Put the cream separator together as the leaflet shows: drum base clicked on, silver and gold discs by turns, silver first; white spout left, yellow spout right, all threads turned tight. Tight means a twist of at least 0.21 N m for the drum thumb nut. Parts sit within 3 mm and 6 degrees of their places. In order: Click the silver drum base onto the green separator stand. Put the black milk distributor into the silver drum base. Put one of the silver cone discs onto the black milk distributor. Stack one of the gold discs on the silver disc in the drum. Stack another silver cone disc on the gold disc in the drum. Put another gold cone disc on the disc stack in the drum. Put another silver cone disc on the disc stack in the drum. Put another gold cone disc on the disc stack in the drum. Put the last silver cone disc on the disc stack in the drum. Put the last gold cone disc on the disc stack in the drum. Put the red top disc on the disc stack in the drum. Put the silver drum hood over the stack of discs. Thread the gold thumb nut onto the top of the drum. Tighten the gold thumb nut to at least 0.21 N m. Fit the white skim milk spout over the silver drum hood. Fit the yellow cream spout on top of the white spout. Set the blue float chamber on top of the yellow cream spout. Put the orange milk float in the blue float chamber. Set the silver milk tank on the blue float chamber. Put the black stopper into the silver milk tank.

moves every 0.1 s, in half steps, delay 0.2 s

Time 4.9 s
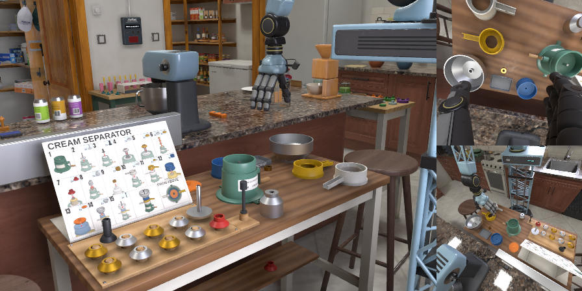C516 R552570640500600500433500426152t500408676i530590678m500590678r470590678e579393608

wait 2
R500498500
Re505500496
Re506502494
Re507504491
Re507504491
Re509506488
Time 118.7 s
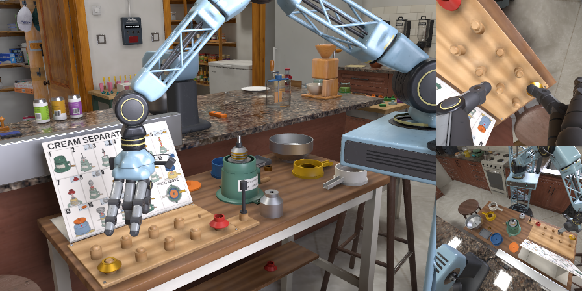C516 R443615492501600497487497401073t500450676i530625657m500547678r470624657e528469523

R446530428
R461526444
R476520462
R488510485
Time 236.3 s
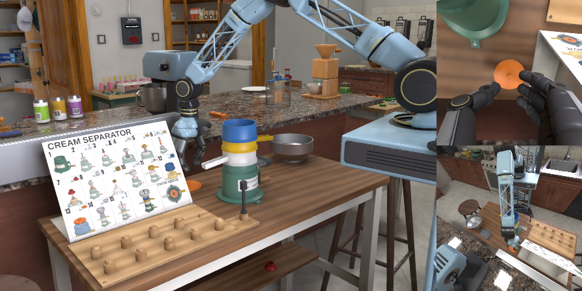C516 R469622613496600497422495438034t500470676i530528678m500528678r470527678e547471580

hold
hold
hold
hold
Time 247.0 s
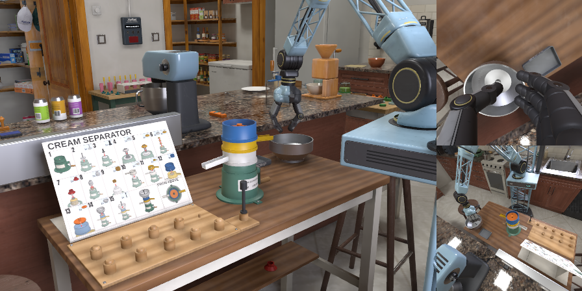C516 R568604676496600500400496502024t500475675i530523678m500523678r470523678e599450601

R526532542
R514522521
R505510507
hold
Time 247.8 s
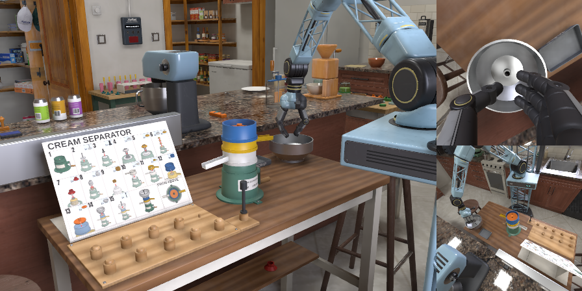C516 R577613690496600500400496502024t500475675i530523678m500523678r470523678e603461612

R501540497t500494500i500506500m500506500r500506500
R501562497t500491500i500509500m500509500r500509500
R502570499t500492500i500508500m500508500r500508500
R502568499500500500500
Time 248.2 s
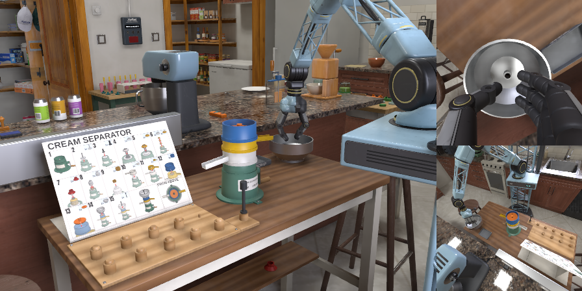C516 R578619690496600500400496502030t500472676i530526678m500526678r470526678e603463613

R500564500e487542524
R500550500
R500536500
R500516500
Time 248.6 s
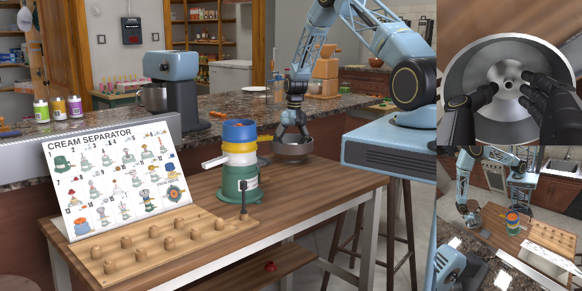C516 R578633690496600500400496502043t500466676i530532678m500532678r470532678e601472619

hold
R499500498
hold
hold
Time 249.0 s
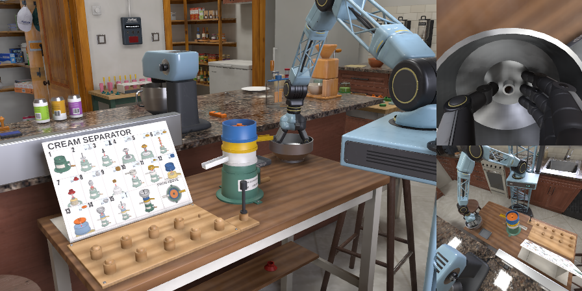C516 R578636690496600500400496502043t500466676i530532678m500532678r470533678e600475621

hold
Rt500503500i500497500m500496500r500497500
Rt500506500i500494500m500493500r500493500
Rt500510500i500490500m500490500r500490500
Rt500511500i500489500m500489500r500489500
Rt500511500i500489500m500489500r500489500
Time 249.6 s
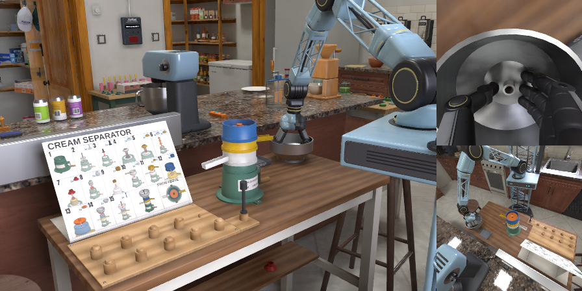C516 R578636690496600500400496502041t500467675i530531678m500531678r470531678e600475621

Rt500504500i500495500m500494500r500495500
Rt500498500i500495500m500500499r500495500
Rt500506498i500499499m500495498r500498499
Rt500517493i500494497m500489496r500493497
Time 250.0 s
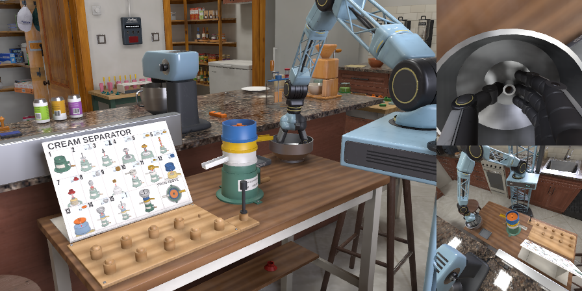C516 R578636689496600500400496502022t500476676i530518678m500521679r470518678e600475621

Rt500527488i500489495m500484494r500489495
Rt500527488i500489496m500482494r500489496
Rt500524489m500479492r500492497
Rt500521490i500496499m500475492
Rt500520491i500497500m500472491
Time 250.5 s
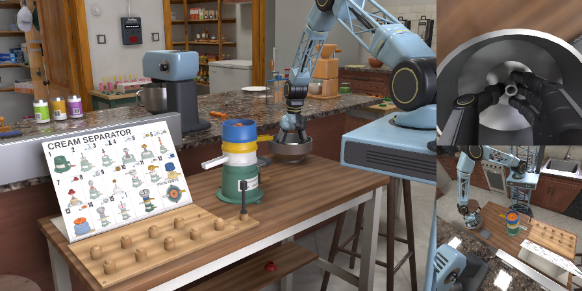C516 R578636689496600500400496502019t500481674i530510674m500524679r470510675e600475621

R500494500i500498500r500498500
R500484500
R496470495
R490456484t500516493m500472490
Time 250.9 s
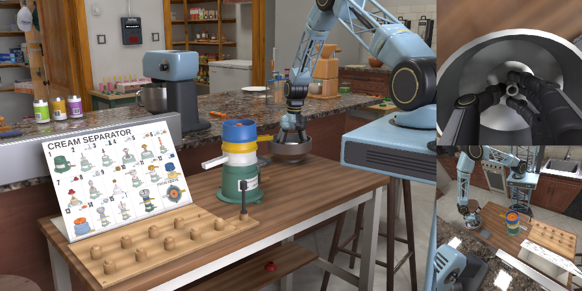C516 R578636690495600500400495502019t500484674i530504673m500526680r470504673e601475621

R478442468t500513495i500502501m500475492r500502501
R465434445t500510497i500503502m500476493r500503502
R454428432t500508497i500504502m500478493r500504502
R451428424t500507498i500504502r500504502
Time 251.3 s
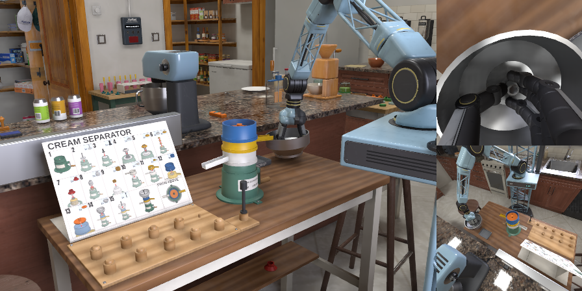C516 R576628686496600500400496502019t500485674i530504673m500527681r470503673e600468616

R451428424t500505498i500504501m500481494r500505501
R451430424t500503499i500505502m500483495r500505502
R451430424t500502499m500484495r500504502
R451430424i500503501r500503501
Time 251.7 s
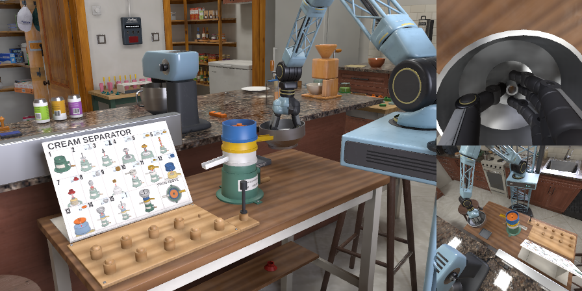C516 R567615673496600501400496502019t500483675i530508675m500526681r470507675e596454602

R452428426m500485494
R452428426t500507498m500485495e488450426
R452430426t500510496i500499499m500484494r500499499e490454425
R452430426t500514495i500497499m500483494r500497499
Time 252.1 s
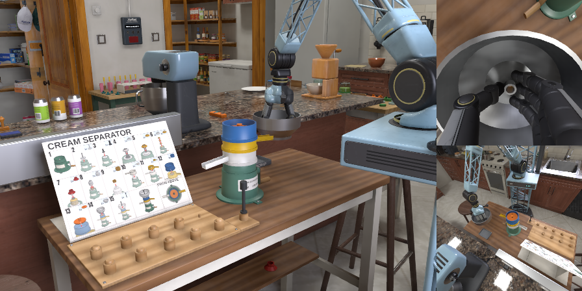C516 R556598655496600501400496502020t500479676i530512677m500522680r470512677e593441587

R451430424i500497499r500496499
R451428424t500516494i500497499m500482493
R451432424t500514494m500481493
R449434423t500512495i500499500m500483494
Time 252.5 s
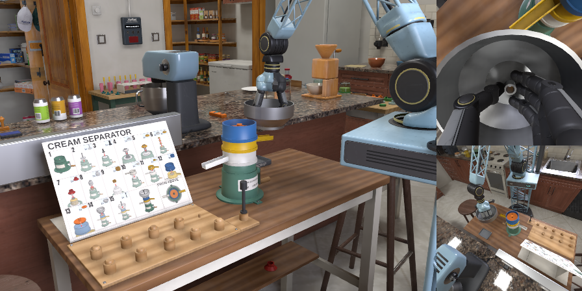C516 R546584639496600501400496502019t500480676i530510676m500522680r470510676e593432570

R447442419t500510496i500501500m500483494r500501500
R445454413t500509497
R442466410t500508498i500502501m500484495r500502501
R440476409498500501500m500482494
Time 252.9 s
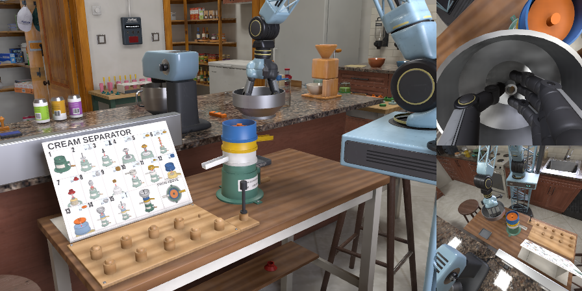C516 R535570623496600501400496502019t500481676i530509675m500523680r470508675e595425556

R441486408t500509497
R444490410t500509497m500484495
R454500425t500507497i500501500m500486495r500501500
R469512450t500506497i500502500r500502500
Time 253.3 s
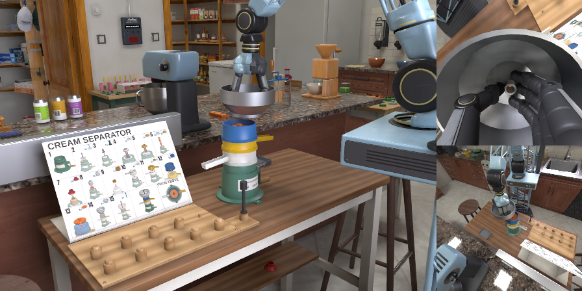C516 R524565606496600501400496503020t500480677i530511676m500523680r470510676e595422547

R485516476t500505498i500502501m500487496r500502501
R495508491498500501500t500506498m500485495
Rt500510497i500499500m500484494r500499500
Rt500513496i500497499m500483494r500497499
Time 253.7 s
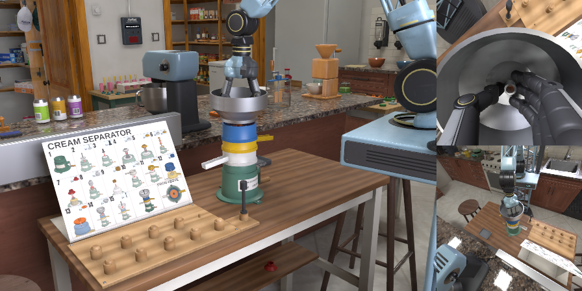C516 R516567592496600501400496503020t500479676i530512676m500523680r470511676e592422544

Rt500512496
Rm500484494
Rt500509497m500485495r500501500
Rt500508497i500501500
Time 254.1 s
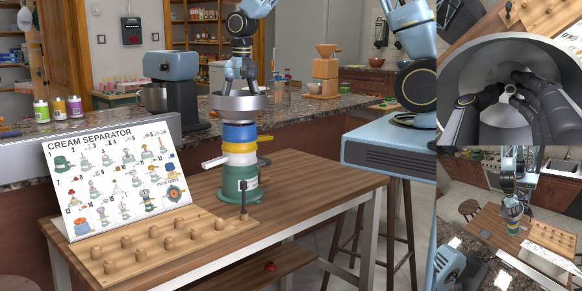C516 R515567592496600500400496503019t500480676i530511676m500523680r470510676e592422544

Rt500506498m500486496
Ri500502500m500486495r500502500
hold
R500502500m500484494r500501500
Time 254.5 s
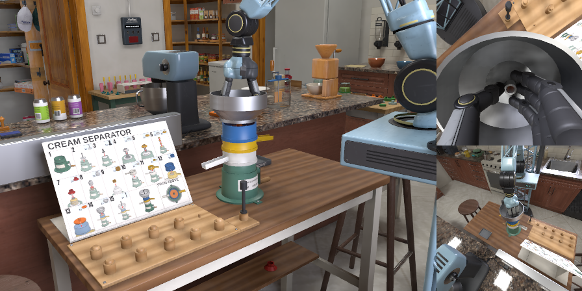C516 R515567592496600500400496502020t500479676i530511676m500523680r470510676e592422544

R504510499t500509497i500499500r500499500
R506518498t500511496i500498500m500483494r500498500
R504518499t500513496r500497500
R502514499t500512496
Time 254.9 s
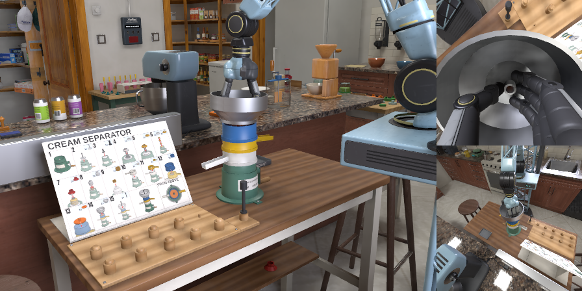C516 R516568592496600500400496502020t500479677i530512676m500522680r470512676e592423544

Rt500511497m500484495r500499500
Rt500508497i500501500m500485495r500501500
Rt500505498i500502500m500486495r500503500
Rt500504499i500503501m500488496r500503501
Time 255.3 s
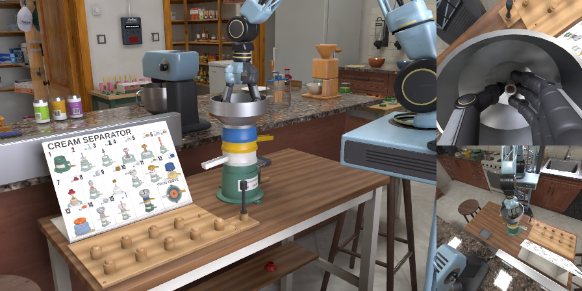C516 R516571592496600500400496502019t500480676i530510676m500523680r470509676e591423545

R500502500t500502499i500501500m500494498r500501500
Rt500501500i500499500m500500501r500498500
Rt500500499m500501500r500498500
Rt500499500i500499500m500501500r500499500
Ri500501500m500501499r500501500
Rt500499500i500502500r500502500
Rt500495500i500506500m500504499r500506500
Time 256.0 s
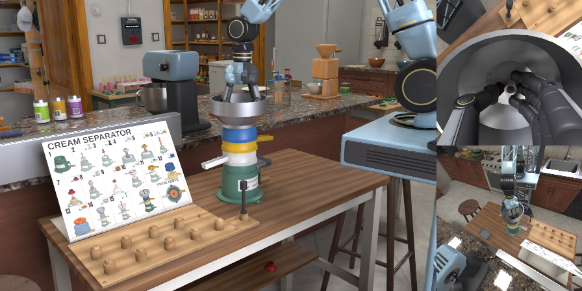C516 R516572592496600500400496503024t500478676i530511676m500525681r470510677e590423545

Rt500491500i500511501m500505499r500513501
Rt500487499i500515501m500506498r500516501
Rt500485498i500515501m500506498r500515501
Rt500488499i500510501m500503499r500510501
Rt500497500m500501500
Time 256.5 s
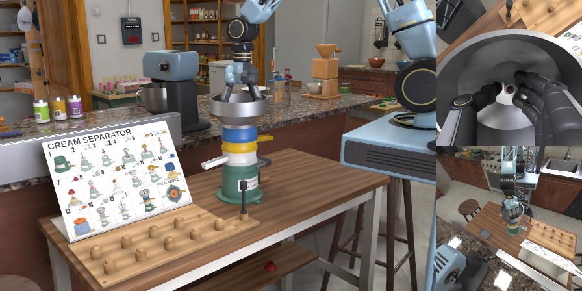C516 R516571592496600500400496502035t500471676i530521677m500529679r470521677e590423546

Rt500503500
Rt500504501i500501500
Ri500501500r500501500
Rt500502500
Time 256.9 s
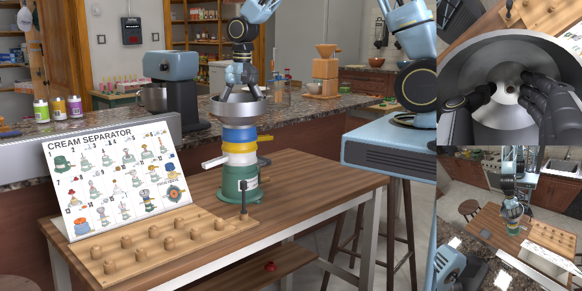C516 R516572592496600500400496502046t500463675i530530678m500532678r470531678e590423546

R500492500t500501500
R500476500
R500458500
R502440499
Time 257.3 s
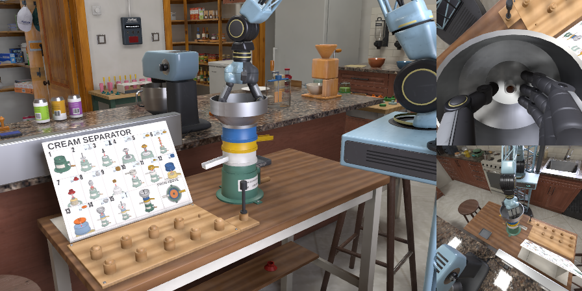C516 R516570592496600500400496502043t500466676i530531678m500532678r470531678e591423545

R500430500
R500426500
R500438500
R500452500
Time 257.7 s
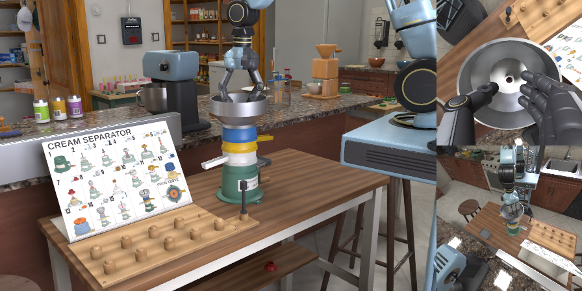C516 R516558592496600500400496502043t500466676i530531678m500532678r470531678e597420541

R500472500
hold
hold
hold
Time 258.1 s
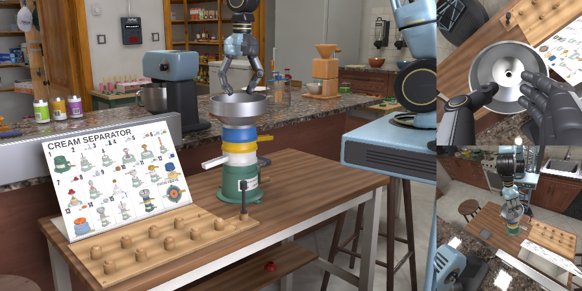C516 R516549591496600500400496503043t500466676i530531678m500532678r470531678e602418538

Rt500497501i500505501m500503501r500505501
Rt500483505i500521503m500516504r500520503
Rt500462505i500553501m500537504r500561498
Rt500449500i500581483m500549500r500577486
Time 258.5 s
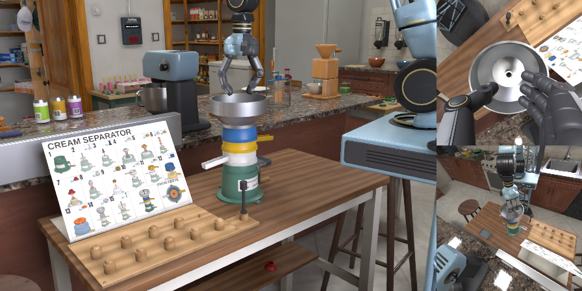C516 R516549591496600500400496503045t500465676i530534679m500533679r470534679e602418538

Rt500459497i500562482m500543496r500563480
Ri500535483r500532484
Rt500486496i500516489r500516489
Ri500511492r500511492
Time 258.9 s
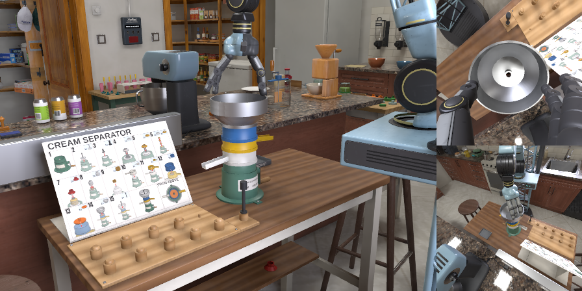C516 R516549592496600500400496503144t500417679i530610668m500585680r470611668e602418538

Ri500508493r500507494
R500494489500498500500t500501499i500503497m500497500
R500486470500496500500t500506499m500493499
R499478445500492500500t500510499i500503497m500490499
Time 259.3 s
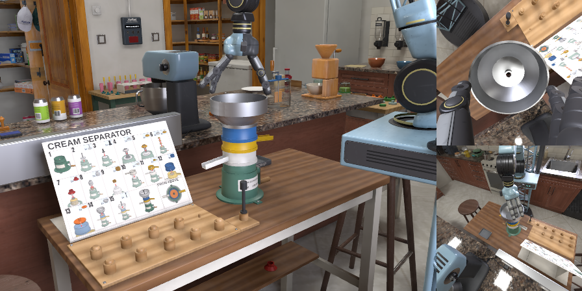C516 R516549592496600500400496503152t500408676i530623658m500590679r470623659e602418538

R501474419500488500500t500510499m500490499
R500486404500486500500t500510500m500490500
R498512401500486500500t500508500m500490500
R498546413499488498500t500507500m500489500
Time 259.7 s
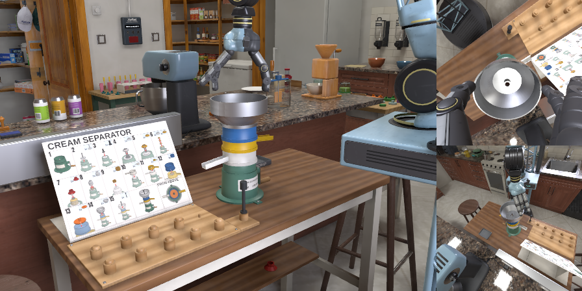C516 R516544578495600500400495496136t500419676i530621660m500578678r470621660e606417533

R498574429497490499500t500506500m500489500
R499588439498492501500t500507500m500489500
R499592443498492501500t500507500m500489500
R499590445500492500500t500508500m500489500
